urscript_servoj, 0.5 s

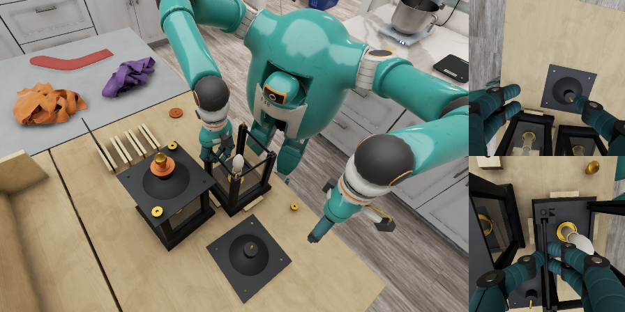R joints 123 39 -103 81 -53 76 76, 478 -31 199, -8 3 -100, -94 33 8, 0, tips 0 -9 144, 12 6 146, -12 6 146. L joints 108 65 -81 75 -73 98 22, 537 280 268, 0 0 -100, 98 -20 0, 64, tips 0 42 146, 12 -40 147, -12 -40 147. Torso joints 479. Base. Camera 827 197 770, -53 -27 -80, -53 85 7
servoj([2.1499, 0.6769, -1.8044, 1.4079, -0.9290, 1.3328, 1.3331]) # right
rq_move(255) # right
set_thumb([0.000, -0.009, 0.144]) # right
set_index([0.012, 0.006, 0.146]) # right
set_middle([-0.012, 0.006, 0.146]) # right
servoj([1.8903, 1.1307, -1.4097, 1.3037, -1.2807, 1.7151, 0.3857]) # left
rq_move(125) # left
set_thumb([0.000, 0.042, 0.146]) # left
set_index([0.012, -0.040, 0.147]) # left
set_middle([-0.012, -0.040, 0.147]) # left
set_torso([0.479])
set_base([0.000, 0.000, 0.0000])

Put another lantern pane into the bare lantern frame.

servoj([2.1475, 0.6777, -1.8050, 1.4103, -0.9317, 1.3295, 1.3346]) # right
set_thumb([0.000, 0.000, 0.140]) # right
set_index([0.012, -0.002, 0.142]) # right
set_middle([-0.012, -0.003, 0.142]) # right
servoj([1.8894, 1.1298, -1.4100, 1.3031, -1.2806, 1.7148, 0.3855]) # left
set_thumb([0.000, 0.041, 0.146]) # left
